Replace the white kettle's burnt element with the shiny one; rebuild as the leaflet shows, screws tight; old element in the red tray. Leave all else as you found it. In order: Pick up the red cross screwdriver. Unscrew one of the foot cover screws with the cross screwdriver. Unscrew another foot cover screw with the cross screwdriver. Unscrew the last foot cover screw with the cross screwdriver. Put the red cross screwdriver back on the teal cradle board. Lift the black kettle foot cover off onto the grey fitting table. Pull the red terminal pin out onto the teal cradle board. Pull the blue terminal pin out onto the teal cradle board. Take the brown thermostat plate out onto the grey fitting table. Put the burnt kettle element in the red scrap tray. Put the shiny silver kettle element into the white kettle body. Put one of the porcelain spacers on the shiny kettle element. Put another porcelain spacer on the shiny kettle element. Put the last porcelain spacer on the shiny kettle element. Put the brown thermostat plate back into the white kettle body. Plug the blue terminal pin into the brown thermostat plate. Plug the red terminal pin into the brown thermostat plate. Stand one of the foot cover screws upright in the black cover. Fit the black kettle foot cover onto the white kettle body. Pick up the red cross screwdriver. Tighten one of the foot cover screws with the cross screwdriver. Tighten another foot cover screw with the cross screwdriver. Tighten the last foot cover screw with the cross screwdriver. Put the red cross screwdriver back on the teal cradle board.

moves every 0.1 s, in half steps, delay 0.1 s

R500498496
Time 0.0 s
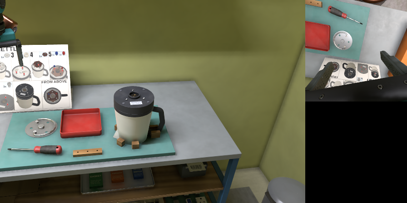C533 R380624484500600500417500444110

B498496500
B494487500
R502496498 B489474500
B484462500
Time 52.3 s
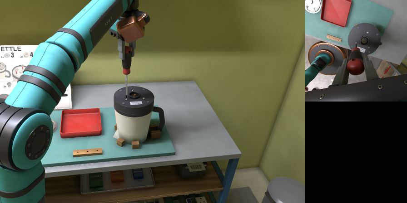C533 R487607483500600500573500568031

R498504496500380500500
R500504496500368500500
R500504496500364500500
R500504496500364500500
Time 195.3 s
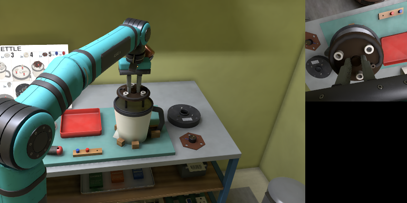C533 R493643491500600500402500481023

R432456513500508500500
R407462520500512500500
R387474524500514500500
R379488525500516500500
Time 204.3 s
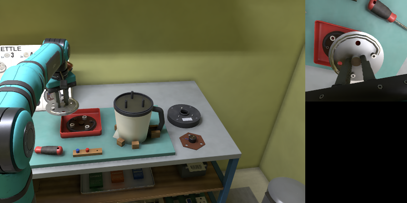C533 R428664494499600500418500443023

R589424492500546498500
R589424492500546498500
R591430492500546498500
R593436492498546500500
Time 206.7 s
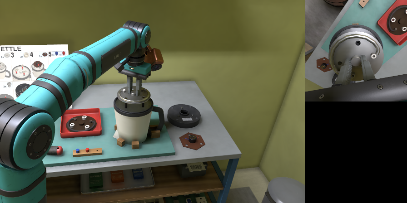C533 R494648490500600500410500543023

R500512498500500500500
R500510498
hold
hold
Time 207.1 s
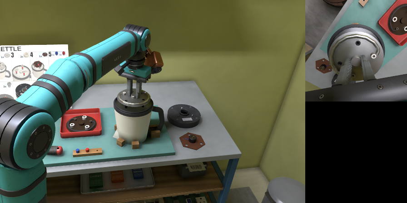C533 R494650490500600500410500543023

hold
hold
R500506496
R500516496
R498526496
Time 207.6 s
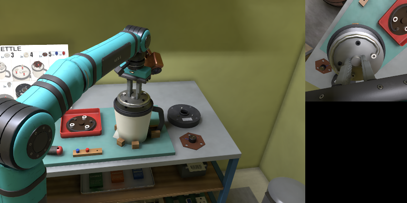C533 R495651490500600500410500543023

R498530498
R498526498
R500520498
hold
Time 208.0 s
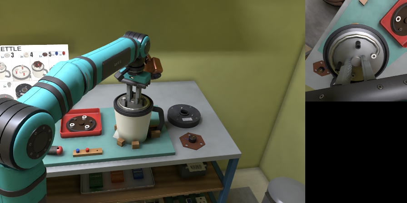C533 R494657490500600500410500543023

hold
hold
R498500498500500500515
hold
hold
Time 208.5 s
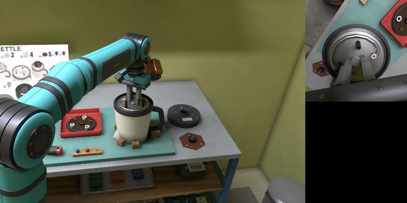C533 R494658490500600500410500543031

hold
R500490496
R500478496
R500456498
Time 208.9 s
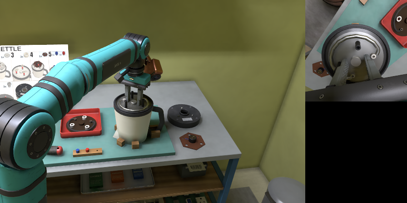C533 R494657490500600500410500543038

R500432498
R496422498500498500489
R492428497500496500500
R478450500500490500500
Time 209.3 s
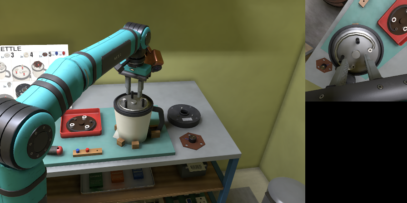C533 R494647490500600500409500542038

R459472504500482500500
R439486507500472500500
R421494509500462500500
R410498510500456500500
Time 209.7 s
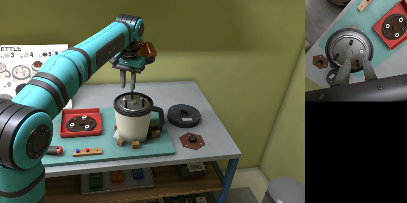C533 R485642492500600500404501528027

R406502510500454500500
R410510510502454502500
R417522509502454502500
R427536506500452502500
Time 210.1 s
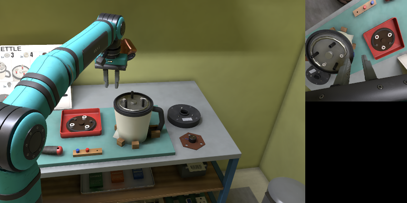C533 R470644494501600500400501501027

R435552507500452500500
R443566506500454500500
R451576505500454502500
R455582503500454502500
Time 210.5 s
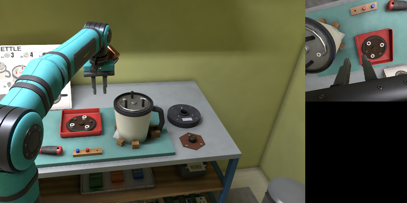C533 R459655496501600500404501472027

R457586503502454502500
R457586503502454500500
R457586503502454500500
R459584504500454500500
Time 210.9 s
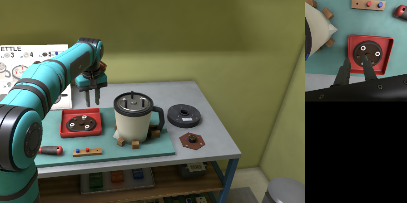C533 R453668497500600500414500450027

R462580502500458502500
R470574501500466502500
R478564500502478500500
R488552501502488500500
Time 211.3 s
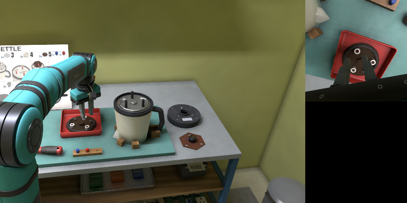C533 R447682498500600500428500431027

R494538497
R498522498
hold
R500502498
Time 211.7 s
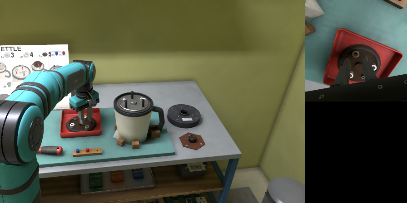C533 R446689498500600500430500428027

hold
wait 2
R498504496
R500512496500498500500
R500522496
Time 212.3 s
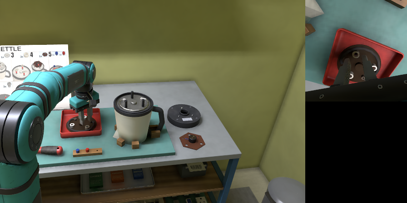C533 R446690498500600500430500428027

R500526498
R500522498
R500516498
R500508496
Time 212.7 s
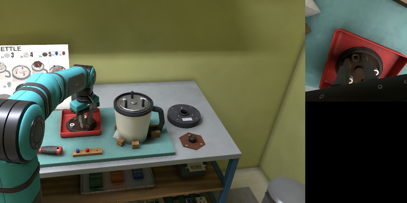C533 R446695498500600500431500428027

hold
hold
R498498498500500500495
hold
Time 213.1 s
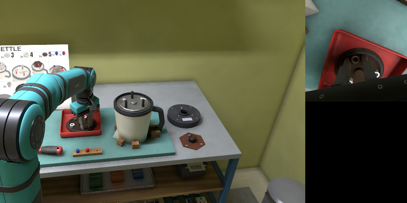C533 R446695497500600500431500428027

R498498498500500500495
R500496498
R500496498500500500495
hold
R500494498
